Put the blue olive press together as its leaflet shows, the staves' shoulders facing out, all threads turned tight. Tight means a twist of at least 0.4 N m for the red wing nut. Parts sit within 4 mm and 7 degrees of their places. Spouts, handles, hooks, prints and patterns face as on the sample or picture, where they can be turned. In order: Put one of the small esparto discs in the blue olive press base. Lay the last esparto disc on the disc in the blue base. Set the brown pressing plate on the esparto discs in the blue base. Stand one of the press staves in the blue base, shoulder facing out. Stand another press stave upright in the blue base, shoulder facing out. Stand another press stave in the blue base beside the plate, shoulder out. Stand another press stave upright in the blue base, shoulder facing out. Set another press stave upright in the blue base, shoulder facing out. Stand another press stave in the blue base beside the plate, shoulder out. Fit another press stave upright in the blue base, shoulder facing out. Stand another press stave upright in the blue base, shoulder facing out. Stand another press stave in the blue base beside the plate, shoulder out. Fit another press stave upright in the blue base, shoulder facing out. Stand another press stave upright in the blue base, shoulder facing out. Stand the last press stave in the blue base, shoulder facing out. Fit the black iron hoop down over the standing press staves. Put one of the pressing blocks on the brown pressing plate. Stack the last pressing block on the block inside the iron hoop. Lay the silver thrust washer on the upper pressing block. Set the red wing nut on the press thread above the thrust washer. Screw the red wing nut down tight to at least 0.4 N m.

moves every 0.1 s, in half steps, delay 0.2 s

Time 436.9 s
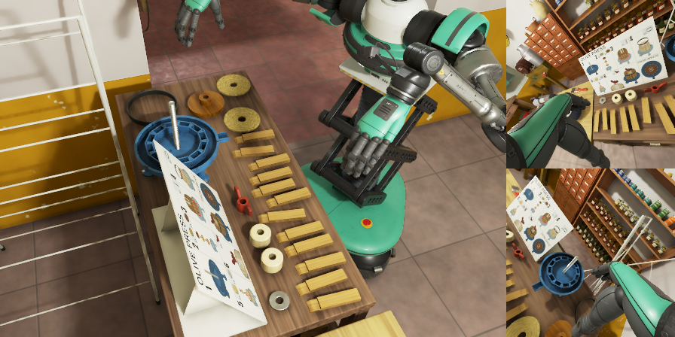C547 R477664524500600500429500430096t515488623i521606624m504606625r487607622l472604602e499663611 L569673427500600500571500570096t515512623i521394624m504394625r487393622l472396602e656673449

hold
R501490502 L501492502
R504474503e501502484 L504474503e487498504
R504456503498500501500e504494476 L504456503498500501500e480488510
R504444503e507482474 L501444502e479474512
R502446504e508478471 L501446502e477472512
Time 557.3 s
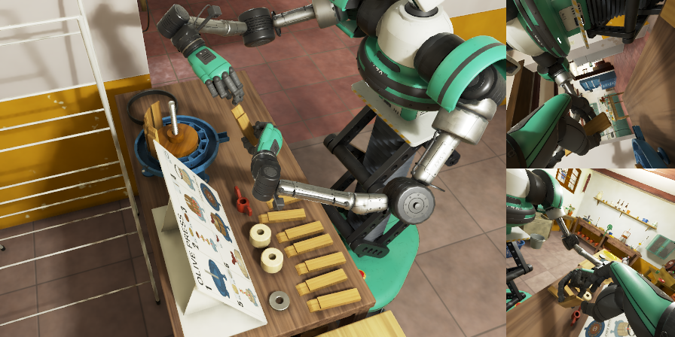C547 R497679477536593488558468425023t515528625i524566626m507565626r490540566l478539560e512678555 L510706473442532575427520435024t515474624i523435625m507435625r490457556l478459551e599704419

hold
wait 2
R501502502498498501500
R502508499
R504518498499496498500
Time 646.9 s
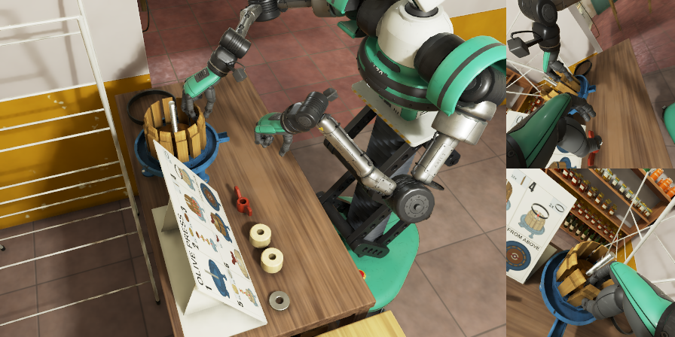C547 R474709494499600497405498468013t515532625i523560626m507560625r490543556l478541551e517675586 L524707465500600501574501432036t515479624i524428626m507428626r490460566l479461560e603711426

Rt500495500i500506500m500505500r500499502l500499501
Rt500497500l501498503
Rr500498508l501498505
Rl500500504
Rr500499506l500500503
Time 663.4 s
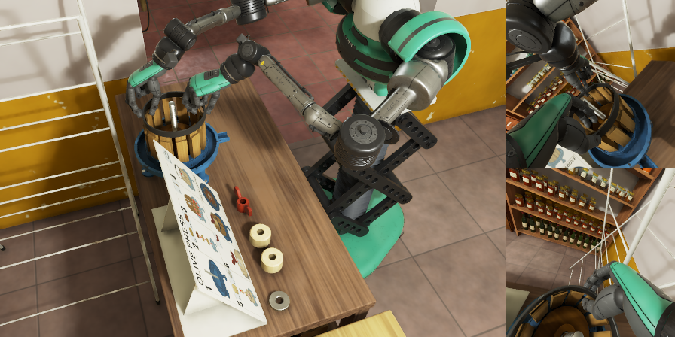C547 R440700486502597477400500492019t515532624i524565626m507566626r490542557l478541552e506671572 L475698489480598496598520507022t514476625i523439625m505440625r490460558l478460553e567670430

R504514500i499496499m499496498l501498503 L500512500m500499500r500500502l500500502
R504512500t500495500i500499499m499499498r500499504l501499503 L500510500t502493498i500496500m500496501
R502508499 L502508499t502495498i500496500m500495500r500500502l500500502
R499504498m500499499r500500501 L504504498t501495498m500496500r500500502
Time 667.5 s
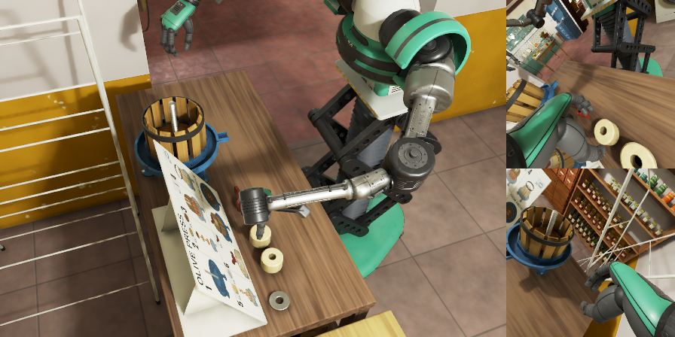C547 R456693549500600500423500436026t515526624i524567625m506567625r490540566l479539560e520668633 L516732422500600501490501401068t515495624i523412625m506411625r490460566l479461559e589673418

hold
hold
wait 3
L498504501
L498512501501500502500
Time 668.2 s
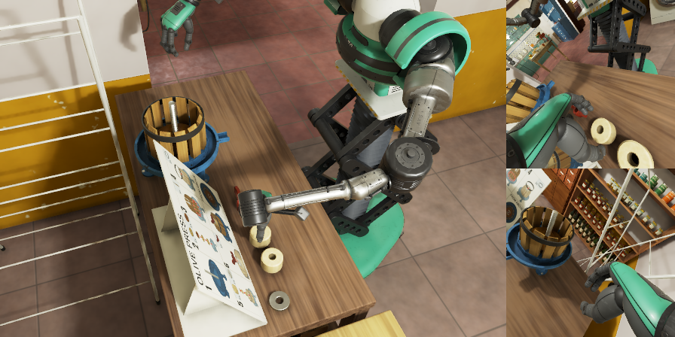C547 R456693549500600500423500436026t515526624i524567625m506567625r490540566l479539560e520668633 L516733422500600500489500401068t515495624i523412625m506411625r490460566l479461559e589673418

L498522501
L500528500
L500532500
L500530500
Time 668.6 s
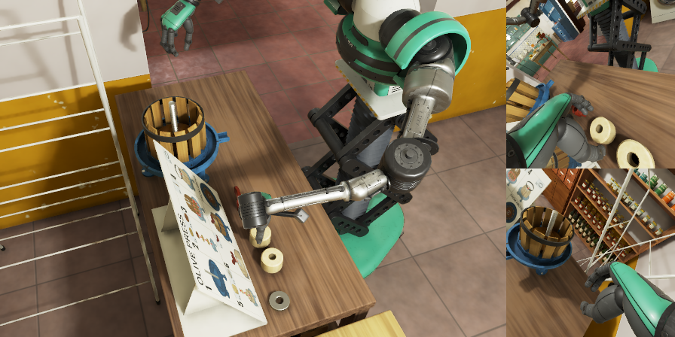C547 R456693549500600500423500436026t515526624i524567625m506567625r490540566l479539560e520668633 L516736422499600500489500401068t515495624i523412625m506411625r490460566l479461559e588675419

L498522501
L500512500
hold
hold
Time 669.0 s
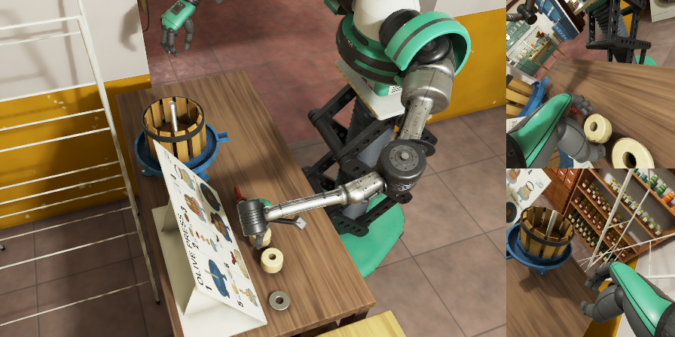C547 R456693549500600500423500436026t515526624i524567625m506567625r490540566l479539560e520668633 L516741422499600500489500401068t515495624i523412625m506411625r490460566l479461559e587677420

L500500500t500495500i500503500m500503500
L500500500502500499500t500490500i500508500m500508500
Lt500488500i500512500m500512500
Lt500495500i500506500m500510500
Lt500497500i500505500m500505500
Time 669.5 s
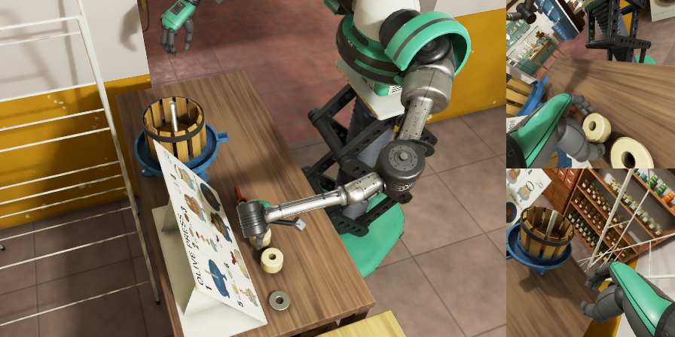C547 R456693549500600500423500436026t515526624i524567625m506567625r490540566l479539560e520668633 L516742422500600501489501401057t515488624i523417625m506417625r490460566l479461559e587677420

Li500501500m500499500
Lt500492500i500502500m500501500r500500498l500500499
Lt500488499i500504499m500503499r500500497l500500497
Li500505499m500505499l501500497
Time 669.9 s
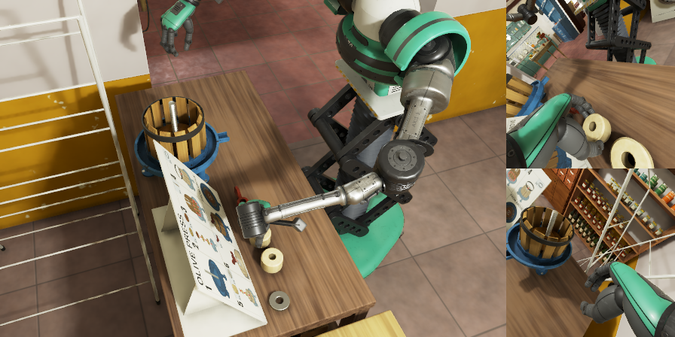C547 R456693549500600500423500436026t515526624i524567625m506567625r490540566l479539560e520668633 L516742422500600501489501401050t515486624i524421626m506421625r490460566l479461559e587677420

Lt501488498i499508499m500507498r500500497
Lr500500497l501499498
Ll501500498
Lm500506499r500500497l500500498
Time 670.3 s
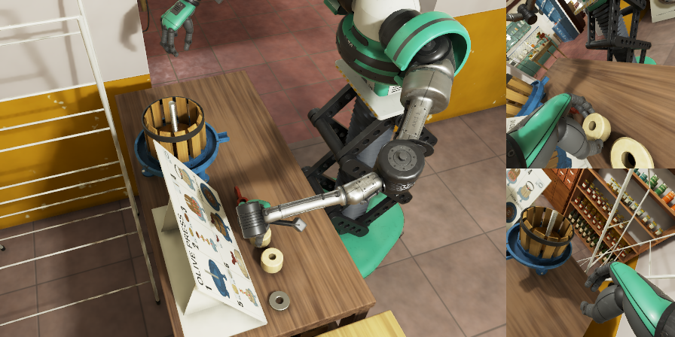C547 R456693549500600500423500436026t515526624i524567625m506567625r490540566l479539560e520668633 L516742422500600501489501401048t515484624i524421625m506421625r490460562l479461556e587677420

L500498500l500500498
L500492500
L499482503r500499498l500499498
L495462507500496500500e505482491
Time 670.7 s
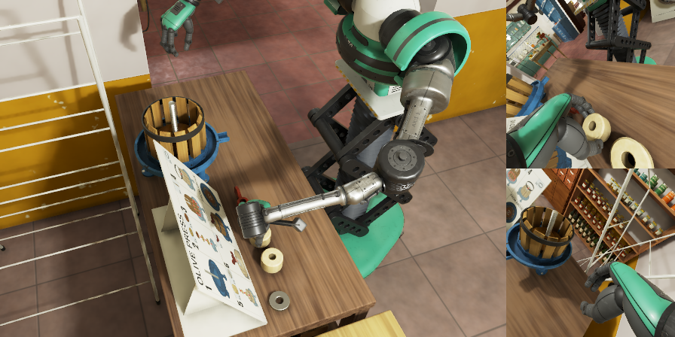C547 R456693549500600500423500436026t515526624i524567625m506567625r490540566l479539560e520668633 L516741422500600501489501401048t515485624i523422625m506422625r490460559l479460553e587677420

L488444512500490500500e508476489
L475430526500482500500r500499499l500499499e506478490
L461428544500476500500e497482495
L449430559500472500500e491484500
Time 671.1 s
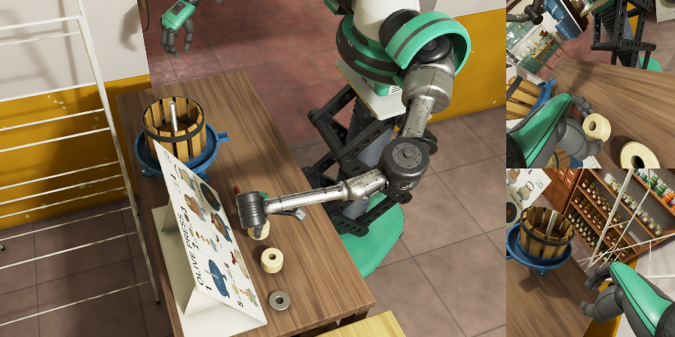C547 R456693549500600500423500436026t515526624i524567625m506567625r490540566l479539560e520668633 L513731425500600501496501400048t515485624i523422625m506422625r490459557l478459552e588673418

L440432568501468502500i500506499r500499499l500499499e484484504
L438434569501466502500
L438436569500466500500
L438436569500466500500
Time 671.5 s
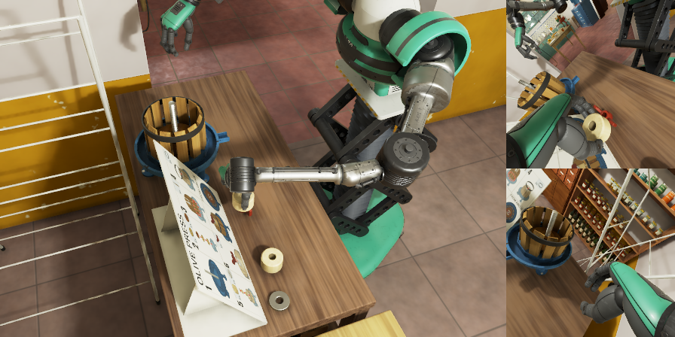C547 R456693549500600500423500436026t515526624i524567625m506567625r490540566l479539560e520668633 L502717438500600500518500402048t515485624i524422625m506422625r490458556l478458551e585670418

L437436571503466501500
L438434569501466502500
L439434570500466500500e460472518
L439434570500466500500
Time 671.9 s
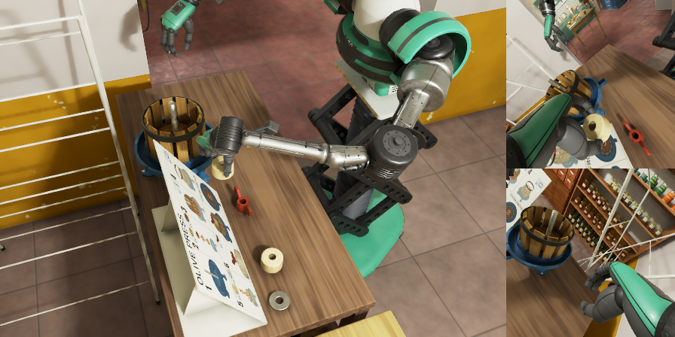C547 R456693549500600500423500436026t515526624i524567625m506567625r490540566l479539560e520668633 L488704452500600501541501409048t515485624i524422625m506422625r490458556l478458551e578667422

L438434569501466502500
L438436569501466502500
L438436569500466500500
L439434570500464500500
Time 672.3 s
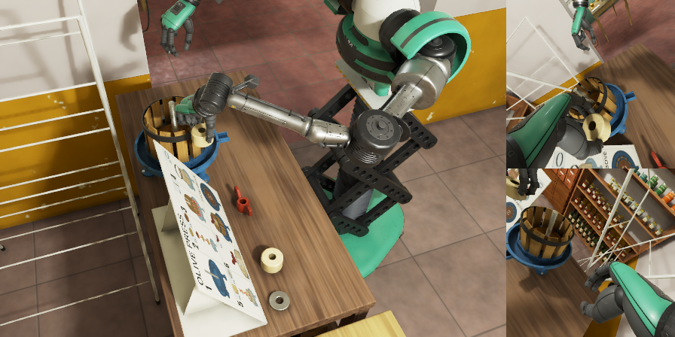C547 R456693549500600500423500436026t515526624i524567625m506567625r490540566l479539560e520668633 L476690467500600501562501421048t515485624i524422625m506422625r490458556l478458551e568660427

L441436570500466500500e452456548
L444448563501468502500e455458549
L450464556499470503500e462464545
L464492540498476501500
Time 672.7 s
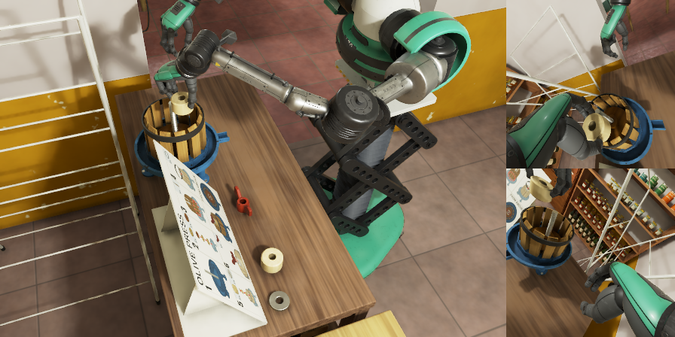C547 R456693549500600500423500436026t515526624i524567625m506567625r490540566l479539560e520668633 L463678481500600501579500439048t515485624i524422625m506422625r490458556l478458551e557652437

L478512524500484500500
L491518509
L498518501
hold
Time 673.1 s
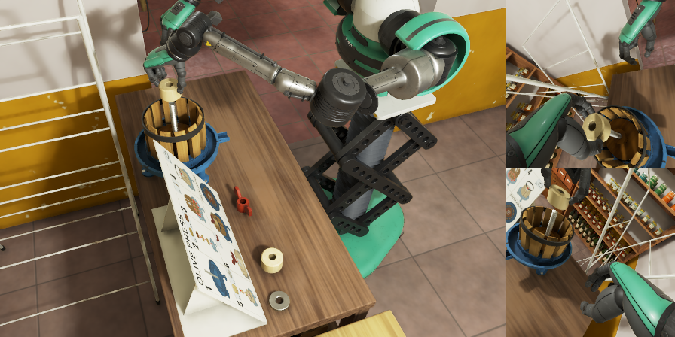C547 R456693549500600500424500436026t515526624i524567625m506567625r490540566l479539560e519669633 L458678487500600501586500449048t515485624i524422625m506422625r490458556l478458551e553650442

L502502499
hold
hold
hold
L500500500t502488499i499506500r499499499
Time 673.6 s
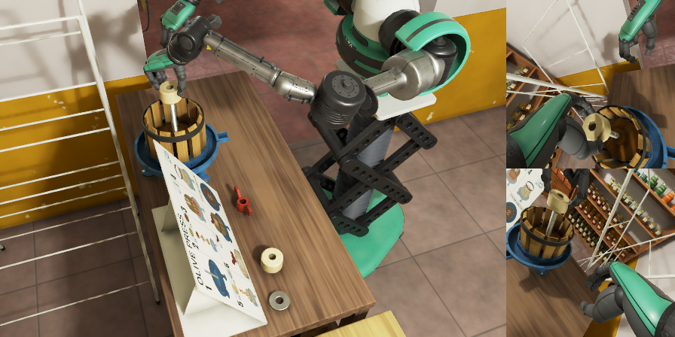C547 R456693549500600500423500436026t515526624i524567625m506567625r490540566l479539560e520669633 L458679487500600501586500449048t515485624i524422625m506422625r490458556l478458551e553651442

L500502500
L500506500
L500510500
L500514500499500498500
L500516500
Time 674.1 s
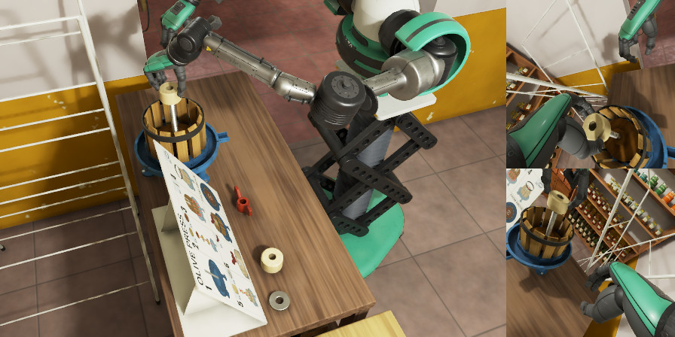C547 R456693549500600500423500436026t515526624i524567625m506567625r490540566l479539560e520669633 L457681487500600501586500449048t516485624i524421626m506422625r490457556l478458551e553651442

L501514502
L502512499
L502508499
hold
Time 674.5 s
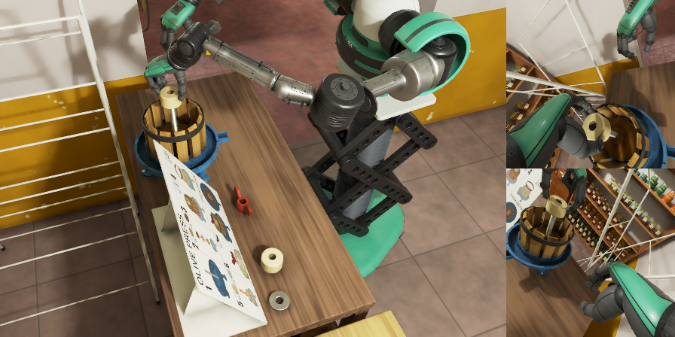C547 R456693549500600500423500436026t515526624i524567625m506567625r490540566l479539560e520669633 L458684487501600500586499449048t516485624i524421626m506422625r490457556l478458551e553653442

hold
hold
Lt500488498i499507499
L500500500
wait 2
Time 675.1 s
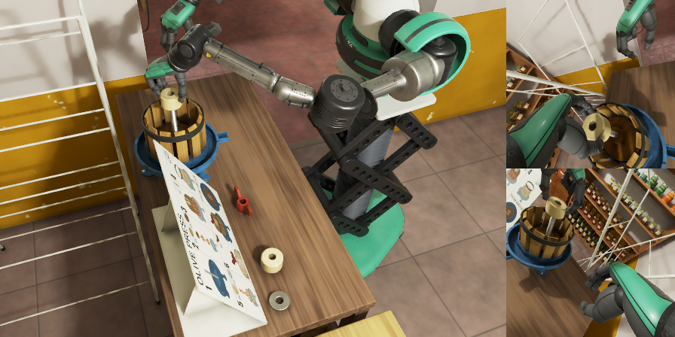C547 R456693549500600500423500436026t515526624i524567625m506567625r490540566l479539560e520669633 L458685487501600500586499449048t516485624i523422625m506422625r490457556l478458551e553653442

L501506502
L500514500
L502530499
L502544499502498499500
L499556498
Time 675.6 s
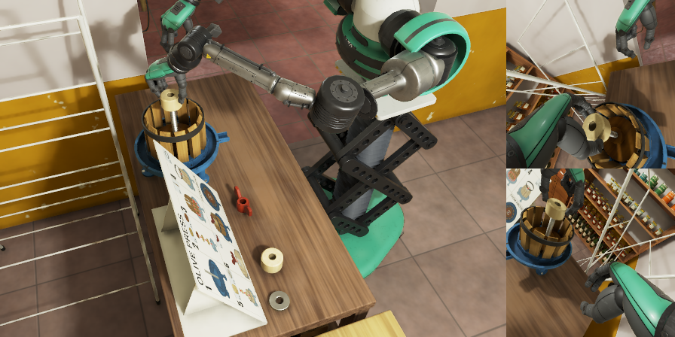C547 R456693549500600500423500436026t515526624i524567625m506567625r490540566l479539560e520669633 L457687487501600500586500449048t516485624i523422625m506422625r490457556l478458551e554655442

L499562498502500499500
L499562498
L499558498501500497500t499488498m500505499e504522503
L499548498e502514504
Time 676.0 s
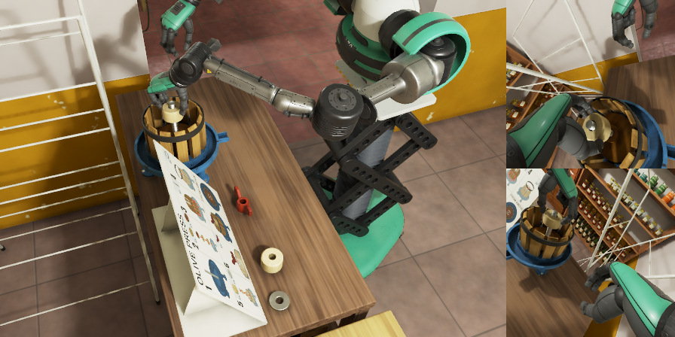C547 R456693549500600500423500436026t515526624i524567625m506567625r490540566l479539560e520669633 L457699487502600502586499449048t516485624i523422625m506422625r490457556l478458551e554661441

L500536500502500499500
L502524499
L500512500
hold
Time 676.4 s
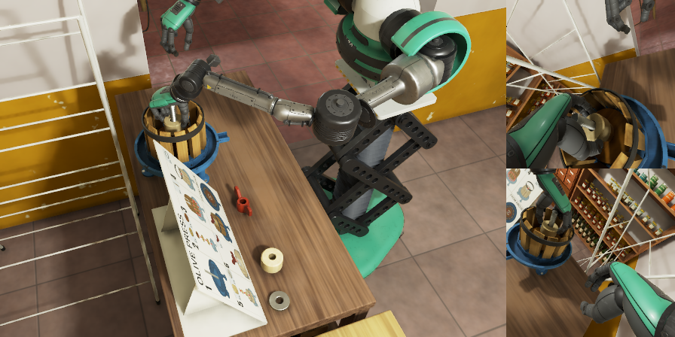C547 R456693549500600500423500436026t515526624i524567625m506567625r490540566l479539560e520668633 L457708487503600502586499449048t515485624i523422625m506422625r490457556l478458551e555664442

hold
hold
Lt500494500i500503500m500503500
L500502500t501500500i500501500m500501500
